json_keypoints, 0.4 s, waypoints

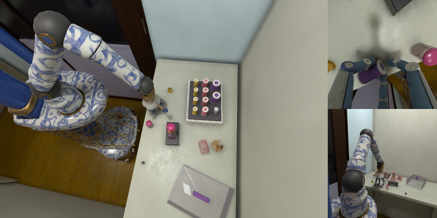R 500 -15 21, 0 0 -100, -93 -38 0, 32, tips 0 -27 146, 17 10 144, -21 15 146. Base. Camera 644 -327 831, -11 35 -93, 99 3 -10
{"arm": {"points": [499.6, -15.1, 141.3, 524.2, -5.5, 21.4, 475.9, -25.3, 21.2], "thumb": [0.0, -26.7, 146.4], "index": [16.8, 9.7, 144.4], "middle": [-21.3, 15.1, 146.2]}, "base": [0.0, 0.0, 0.000]}

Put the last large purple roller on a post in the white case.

{"arm": {"points": [508.3, -16.8, 172.0, 531.9, -8.4, 53.1, 498.4, -25.4, 51.2], "thumb": [0.0, -22.4, 145.0], "index": [17.2, 9.9, 144.4], "middle": [-16.9, 7.6, 144.1]}, "base": [0.2, 0.0, 0.000]}
